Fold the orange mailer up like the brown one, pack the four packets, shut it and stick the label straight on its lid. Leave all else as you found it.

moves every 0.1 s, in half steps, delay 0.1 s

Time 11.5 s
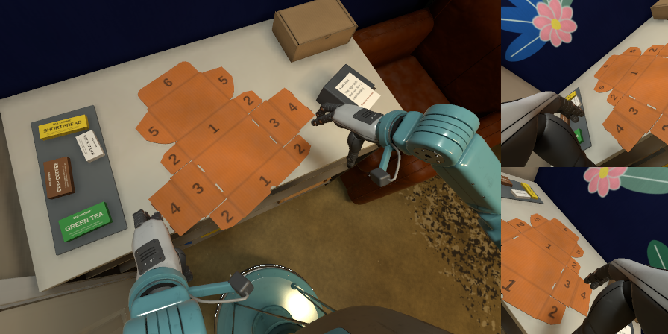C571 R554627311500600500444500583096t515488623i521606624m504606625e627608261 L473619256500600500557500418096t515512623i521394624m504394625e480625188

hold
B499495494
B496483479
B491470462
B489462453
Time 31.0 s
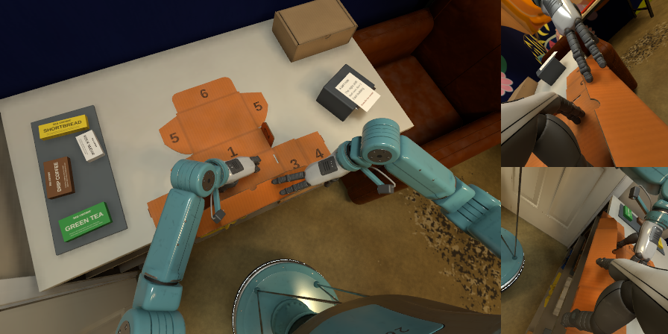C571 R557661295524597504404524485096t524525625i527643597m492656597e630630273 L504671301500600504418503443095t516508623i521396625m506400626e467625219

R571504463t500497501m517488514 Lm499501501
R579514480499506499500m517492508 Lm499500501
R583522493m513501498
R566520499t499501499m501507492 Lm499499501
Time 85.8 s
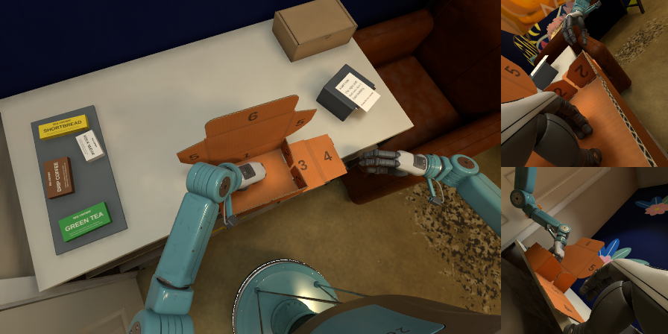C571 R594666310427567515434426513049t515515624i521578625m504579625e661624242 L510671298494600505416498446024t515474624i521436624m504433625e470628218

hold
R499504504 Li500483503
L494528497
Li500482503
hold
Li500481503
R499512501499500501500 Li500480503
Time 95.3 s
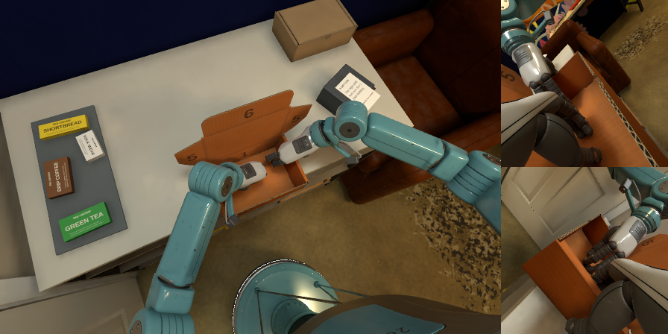C571 R535669316495598520408503460035t515521624i521571625m504572625e622616289 L510671298493600505416496446024t515473625i521438624m504431625e470628218

R497506500497500489500t500501500 Li501482503
Ri500501500 Li501482503
Lt500499500i501481503m500504501
Lt500496500i501480503
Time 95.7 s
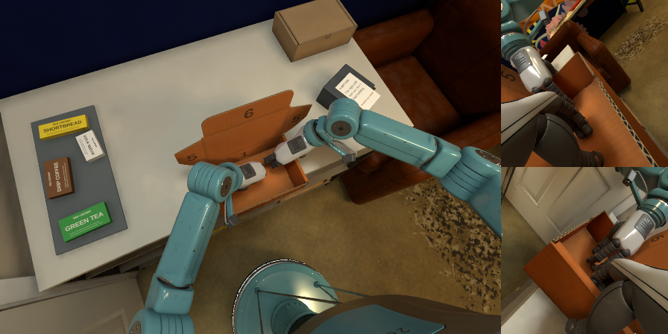C571 R535670316500598519409507460034t515522624i521571625m504571625e620616289 L510671298493600505416497446029t515478625i521437624m504431625e470628218

Rt500504500i500496500m500495500 Li501479503
R500502503499500504500
Rm500495500 L493532493i501479503
R501502504t500499501i500496501m500495500 Li502478503
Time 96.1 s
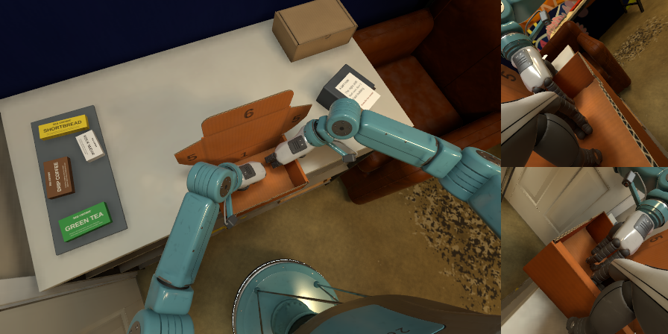C571 R535670316498598518409505460028t515525624i521568625m504567625e620616289 L509671298493600505416497446025t515474625i521436624m504432626e470628218

R503502506t500498500i500496500m500495500
R504502504t500498500i500495500m500495500 Li502478503m500503500
R504502504i500494500m500494500
R504502504i500495500m500495500 Li501478502m500500499
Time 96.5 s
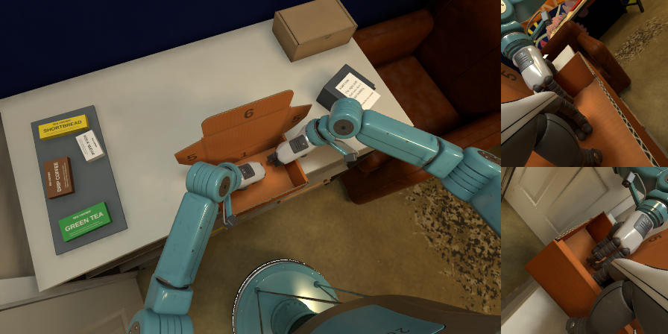C571 R536670316498598518409505460023t515523624i521562626m504560626e621616289 L509671298493600504416497446025t515474625i521434625m504436626e470628218

R504502504i500494500m500494500 Li501478502m500498499
R506502506i500494499m500499499 Li501478502m500497500
Rt500502500i500498499m500498499 Li501478502m500498500
Rt501512498i499493497m500495497 Li501478502
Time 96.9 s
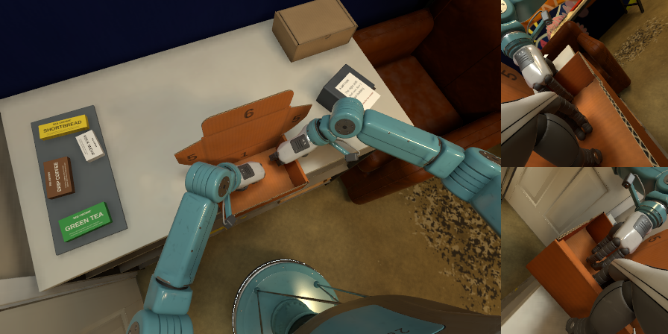C571 R536670316497598518409505460021t515523624i522559626m504559626e621616289 L509671298494600504416497446026t515474625i521433625m504433625e470628218

Rt502526492i499484493m501490495
Rt504536485i498475488m501485493
Rt504534484i498475487m501486493 Li501479502
Rt504532485i498478489m500488495
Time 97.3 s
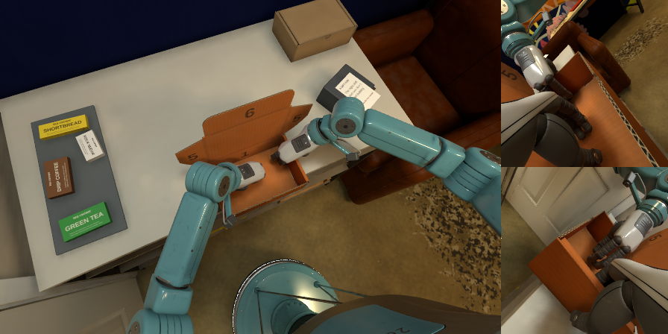C571 R537670317498598518409505460004t516534622i521553623m505553624e622616289 L509671298494600504416497446027t515474625i521432625m504433625e470628218

Rt503527489i498482492m500490496
Rt502520492i499487494m500493497
R500500503507500504500t502513495i499491496m501495498
R500500506524500513500t501506498i499496498m501498499 Li501480502
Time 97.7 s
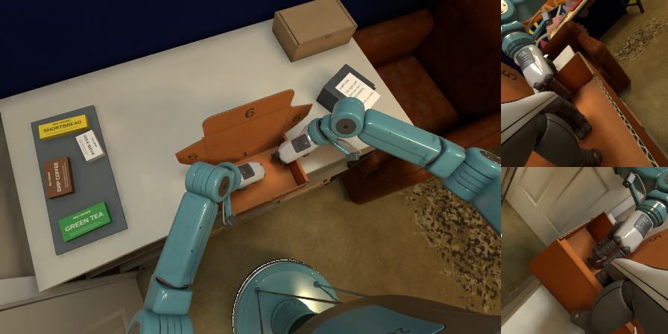C571 R537670317497598519409505460004t515533623i521552624m503553624e622616289 L509671298494600504416497446027t515474625i521432625m504433625e470628218

R501498507535500518500t501503500i500498500m501499500
R501496510541500521500t500501500i500499500m501499500
R501496510542500520500t499499500i500499500m500499500
R503498508541500521500t498498500i500500499
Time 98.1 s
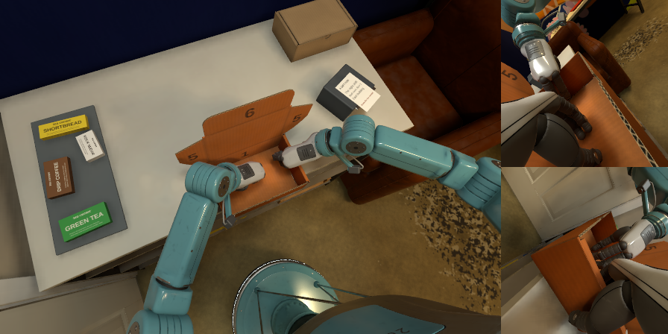C571 R537669318485589542408503461007t517532623i521554625m504554626e630618285 L509671298494600504416497446027t515474625i521432625m504433625e470628218

R504500510541500521500i500500499m500499499 Li501481503
R504500510541502521500t499498501
R503500508533502516500t500502501i500506501m500506499 Li501481502
R501502507517500509500i500507501m500507499
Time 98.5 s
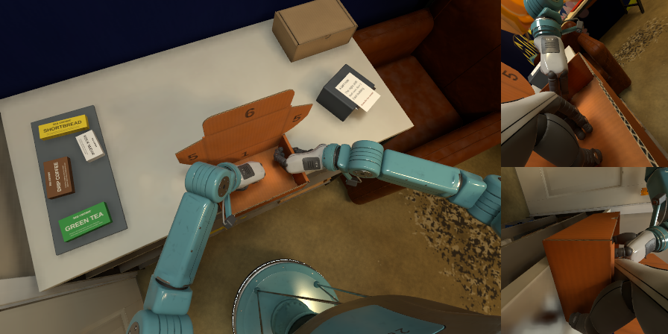C571 R537667320472569567408500462012t515530624i521557625m504557626e638624275 L509670298494600504416497446026t515474625i521433627m504433625e470628218

Ri500506501m500506499
Ri500502500m500503500 Li502481501
R501504501i500499500m500499500
hold
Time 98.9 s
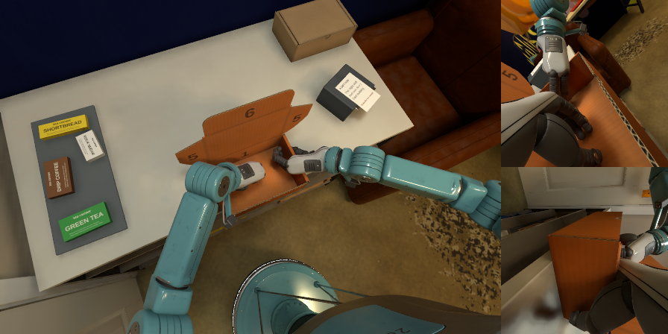C571 R537667320471567569408500461015t515533624i521562626m504563625e639624275 L509671298494600504416497446027t515474625i521432626m504433625e470628218

R500502503 L500502503500500500500
hold
Li500488500
Li499498500
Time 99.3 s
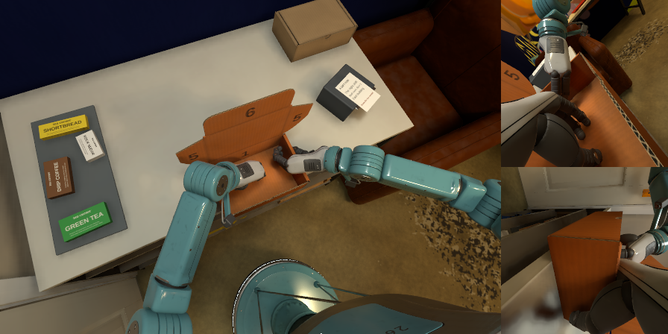C571 R537667321471567568408500462013t515533624i521561626m504561625e639624275 L509670299495600505416498446034t515474625i523418627m504433625e470628218

Li499502500
Li500506500
Li500509499
R500502500 L496516496497500503500i500511499
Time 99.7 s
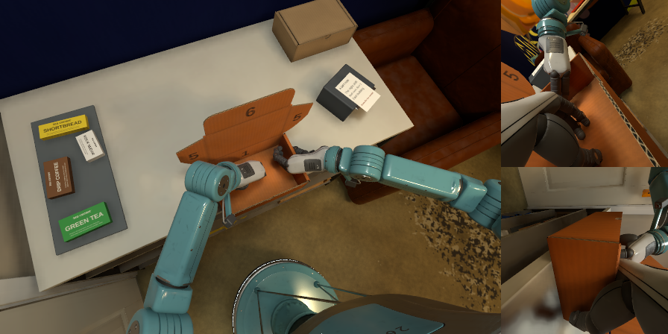C571 R537667321471567568408499461013t515533624i521561626m504561625e639624275 L509670299495600505416498446033t515474625i522420627m504433625e470628218

R500504503 L494530492496500507500i499512499
L493534490494500508500i499513498
R499504501 Li500514498
Li500515498
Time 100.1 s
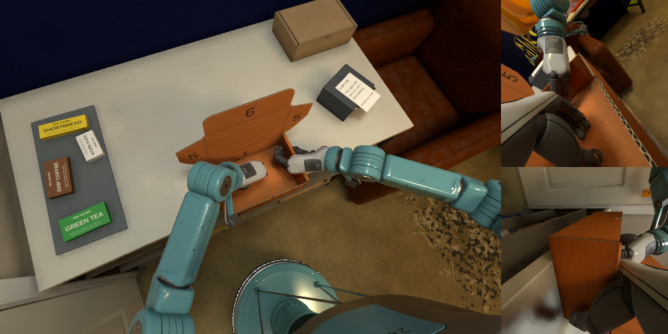C571 R537667321471567568408499462013t515533624i521561626m504561625e638624275 L510671299495600505416498446030t515474625i520425626m504433625e470628218

L486534489i501515498
Rt500501500i500498500 Lt500502500i500514498m500497500
R499506504t500505500i500494500m500496500 Lt500507500i501508498m500492500
R500512506 Lt500507500m500492500
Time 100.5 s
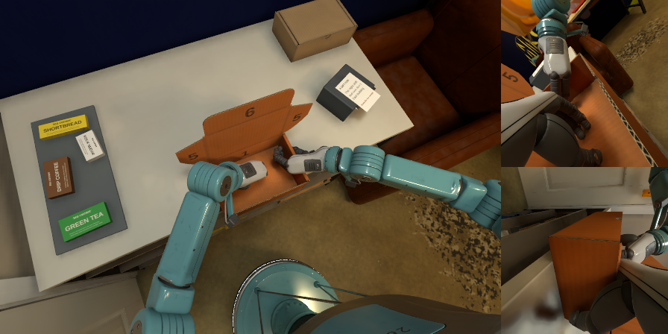C571 R537667321471567568408499462012t515533624i521560626m504561625e638624275 L511671299495600506416499446032t515475625i521425626m504432625e470628218

R500516506t500505500m500496500
R500522506501498499500t500499500i500500499m500495500
R501528507t501507498i500494498m500499499
R503532506t502516494i499489496m500497498 Li501511499
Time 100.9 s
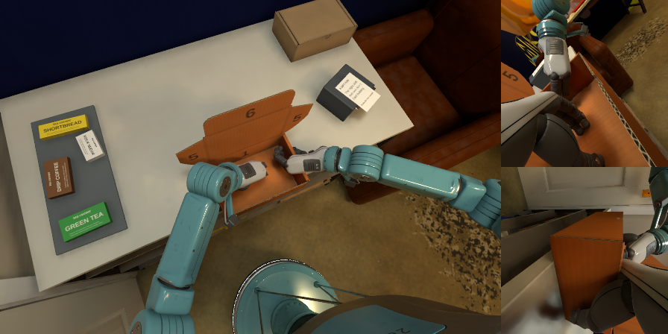C571 R536668321471567568408499461007t515534625i521556626m504556626e638624275 L510671299495600506416499446042t515481625i521423625m504425625e470628218

R503532506t503525490i499484493m500495496 L489506491
L490470493492500508500
R503518506i499485494m501494498 L494434503496498507500
R504502504m501495498 L501412510i500496501
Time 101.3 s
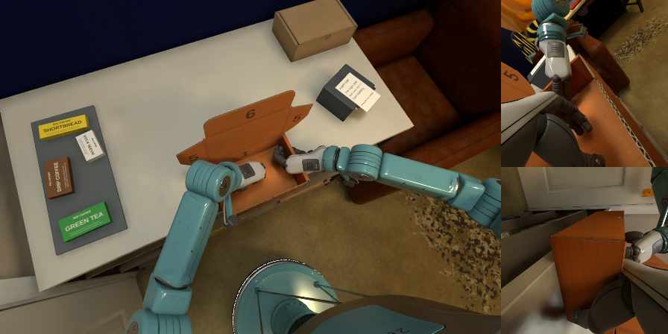C571 R536669321471569567408499461004t514536624i522554625m504555624e638624276 L509667297492600503416495445038t515482625i522433624m504425625e469627218

R504498504 L497420506504500504500i499492502
L490432499511502506500i499492501
R501500501 L475458486525506511500
L460484474537510517500
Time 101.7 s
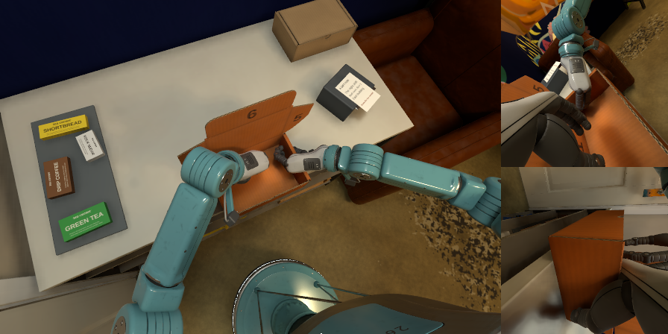C571 R537668321471568568408500461004t515536624i523554626m505556624e638623276 L507651298488599509416495446041t515481625i521426625m504425625e466623221

L452502469545514520500
L451506467548514523500
L451508467548514523500
L451510467549514521500
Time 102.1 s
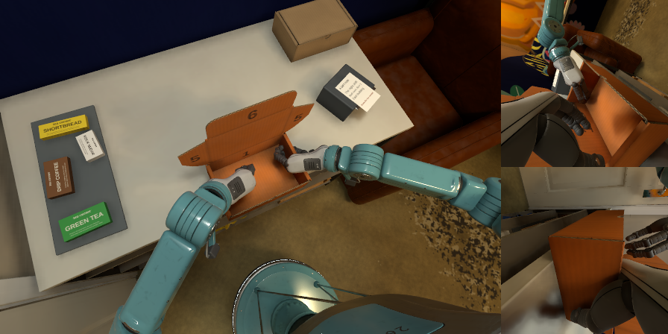C571 R537668321471567568408500461004t515536624i523554626m505556624e639623276 L495650292475585546411499454042t515481625i521425625m504425625e454627200

L465508476535510516500
L483502489516506507500
L497500500503502503500
hold
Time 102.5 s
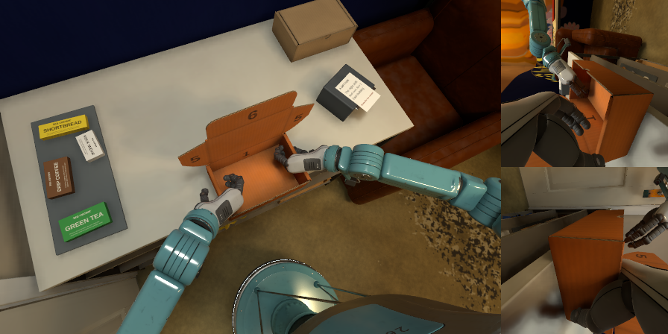C571 R537668321471567568408500461004t515536624i523554626m505556624e639623276 L491650290471574561409499458042t515481625i521425625m504425625e450626190

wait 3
L500502500
hold
hold
R499498501 L499526510506498503500t500497500i500501500m500501500
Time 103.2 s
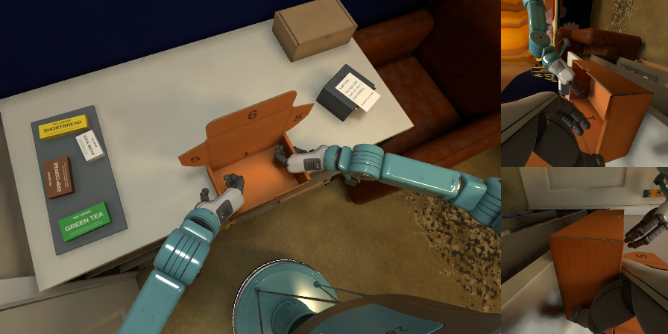C571 R537668321471567568408500461004t515536624i523554626m505556624e639623276 L491650290471574560409499458042t515481625i521425625m504425625e451627190

R499494501 L496552521514496506500t500493500i500504500m500505500
R500494500 L490562527514496506500
L487558527510498504500t500494500i500505500m500505500
R500500500 L487550527506500503500t500495500i500504500m500505500
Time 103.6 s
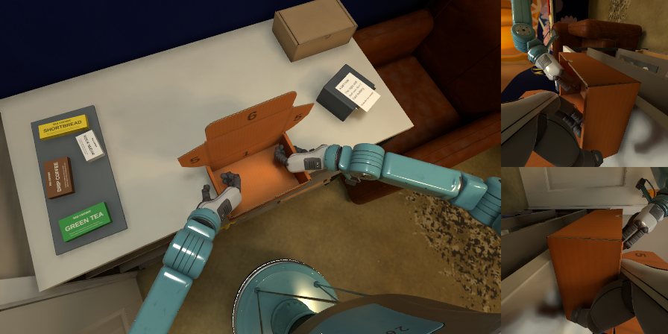C571 R537667321471567568408500461004t515536624i523554626m505556624e639623276 L489662295467568566410499456030t515475625i521429625m504429625e455630189

L489542523t500495500i500504500m500505500
L494524514t500495500i500504500m500505500
Lt500495500i500504500m500505500
L500502500t500495500i500504500m500505500
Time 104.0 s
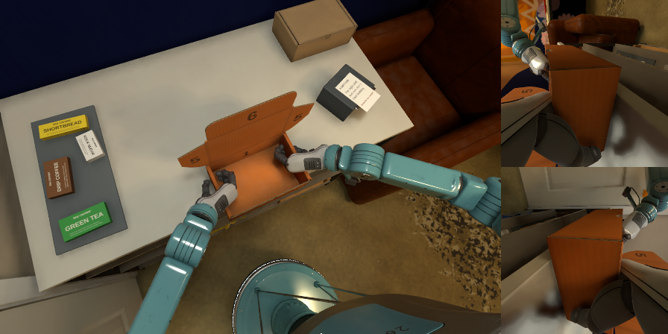C571 R537667322471567568408500461004t515536624i523554625m505556624e639623276 L487667298467567566410499456019t515469625i521434625m504436625e456631191

Lt500495500i500505500m500505500
Lt500495500i500505500m500505500
L500500500t500495500i500505500m500505500
Lt500499499i500505500m500505500
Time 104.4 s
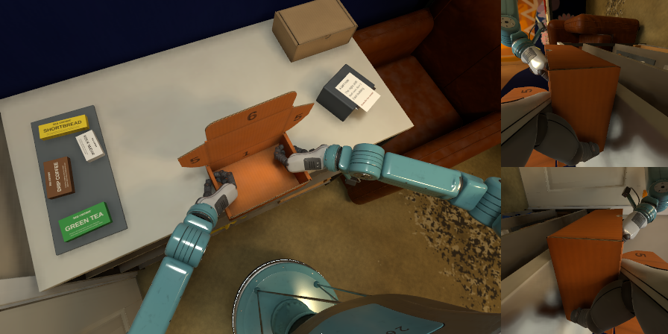C571 R537667322471567568408500461004t515536624i523554625m505556624e639623276 L487667298467567566410499456010t515465625i521439625m504441625e456631191

Li500505500m500501500
hold
Lt501488497i500504498m500504498
R494494497 L493494499t502479493i500509496m500507497
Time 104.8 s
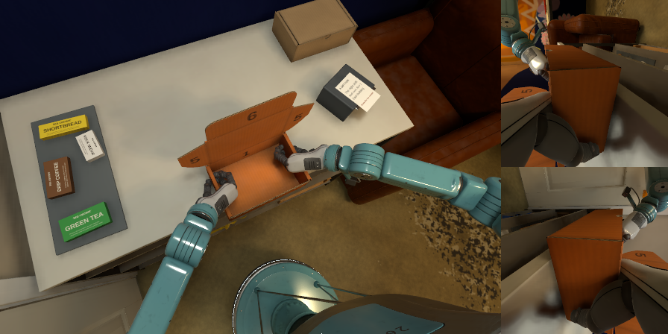C571 R537667322471567568408500461004t515536624i523554626m505556624e639623276 L487667298467567566410499456008t515465624i521443626m504442626e456631191

R487488496 L487488496t502474490i499513494m500509496
R480488494t501523491i496485493m500494497 L482488493
R477492491 L479492493m501509496
R476494490 L477492491
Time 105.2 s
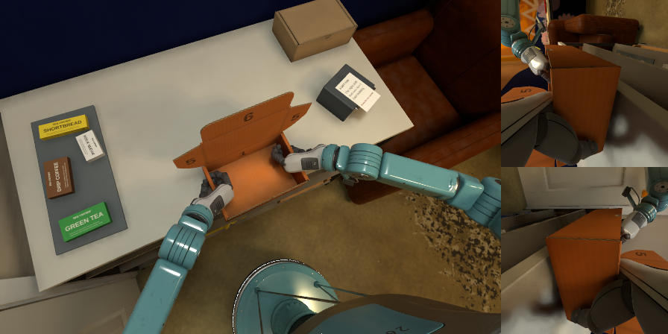C571 R533665320471567568408500461004t513536624i520554625m504556624e636624276 L484665297467567566410499456004t515462624i520443625m503443625e453629189

R477494491 L480492491
R486494494 L487494496
L496498499
hold
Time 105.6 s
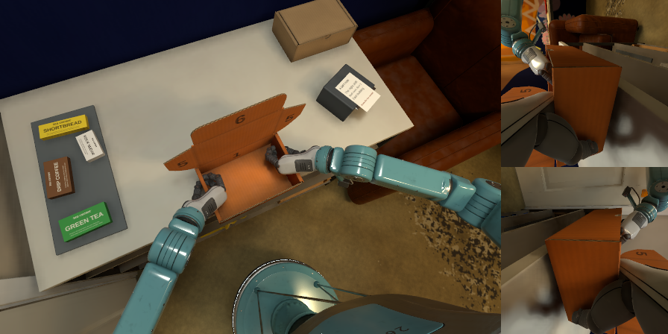C571 R530664319471567568408500461004t512536624i519554625m504556624e634625276 L481664296467567566410499456004t515462624i520443625m504443625e451627188

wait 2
B501500499
B509501494
B524503485
B539505476
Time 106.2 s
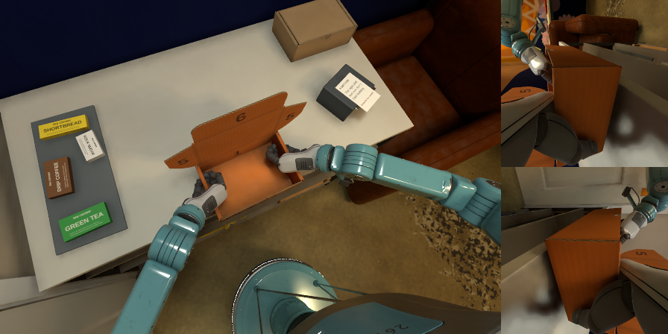C571 R531664321472567569408500462004t512536624i519554625m504556624e633625277 L481664298468567567410499457004t515462624i520443625m504443625e450627190

B548506470
B550505468
B545505471
B533504479
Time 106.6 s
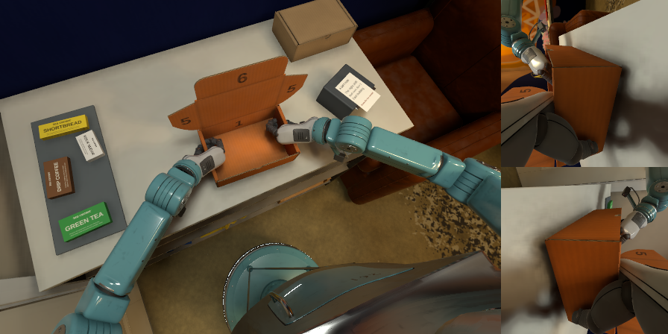C571 R532664343478567571404500471004t512536624i519554625m504556624e631625287 L481664324474567569406499466004t515462624i520443625m504443625e441627216

B517502489
hold
R501498496
hold
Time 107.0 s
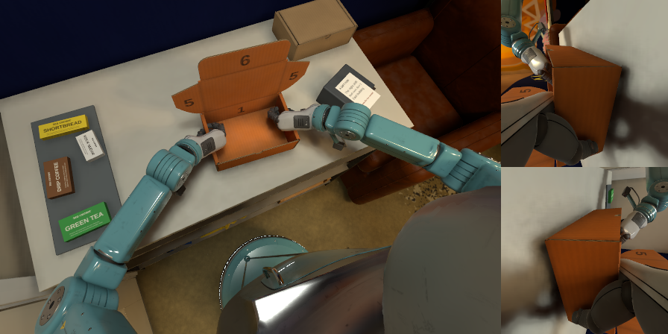C571 R534664349480567572404500473004t512536624i519554625m504556624e630625292 L481664332476567570405499469004t515462624i520443625m504443625e437627229

hold
hold
hold
R500508500 L500508500
R500516500 L500516500
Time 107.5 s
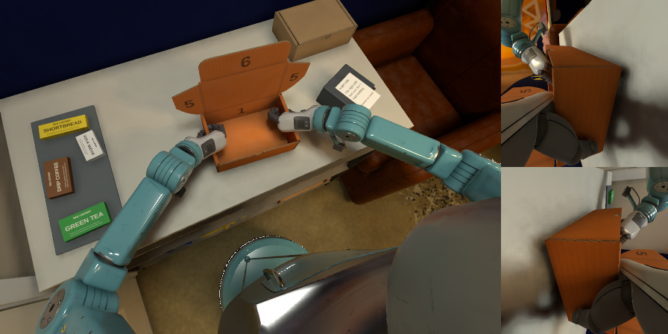C571 R533664349480567572404500473004t512536624i519554625m504556624e630626292 L481664332476567570405499468004t515462624i520443625m504443625e437627229

R500520500 L500520500
R500520500 L500518500
L501514499
hold
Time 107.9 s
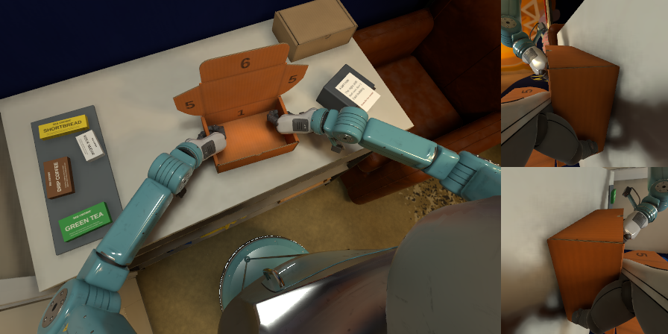C571 R533668349480567571404500473004t513536624i519554625m504556624e629626291 L481668332476567570405500468004t515462624i520443625m504443625e438628229

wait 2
Rt502512496i501492497m500497499
Rt500499500i500499500m500499500
Ri500501500m500501500
Rt500499500i499502500m500502500 L500506497
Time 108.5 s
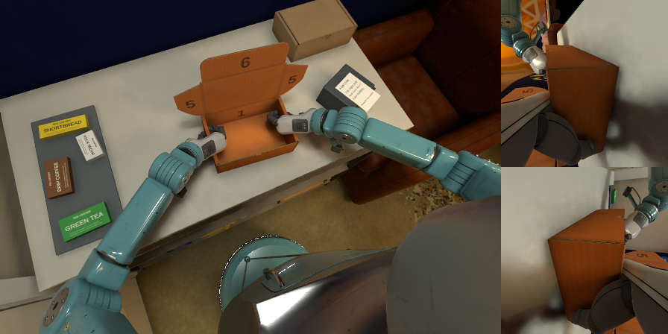C571 R533668349480568571404500473007t513534625i519555625m504556624e629626292 L481668332476568570405499468004t515462624i520443625m504443625e438628229

Rt500499500i499502500m500503500
Rt500498500i499503500m500503500
R500502500t501493499i500510499m500509500
Rt501490500i502513500m500512501
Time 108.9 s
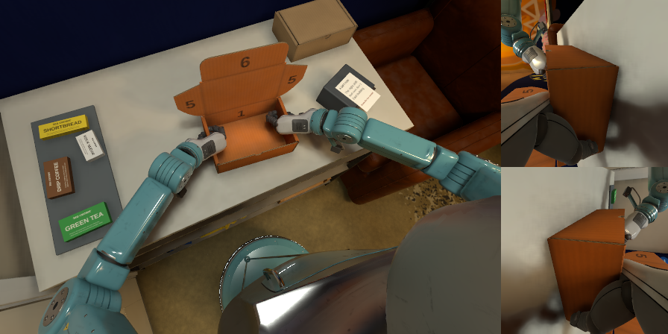C571 R533668349480567571404500473014t513531625i518559625m504561624e629626291 L481668332476568569405499468004t515462624i520443625m504443626e438628229

Rt502492500m500509501
Rt501496500
Ri501502500m500502500
hold
hold
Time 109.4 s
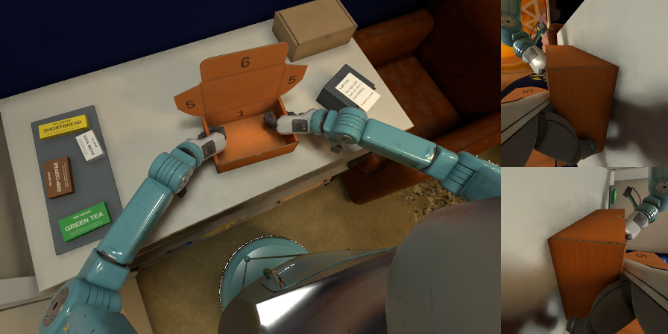C571 R533668349480567571404500473032t515524624i520570625m504570625e629626291 L481668332476568569405499468004t515462624i520443625m504443626e438628229

hold
R503484497
R504452490 Lt503477491
R504424484
R503416483499502501500
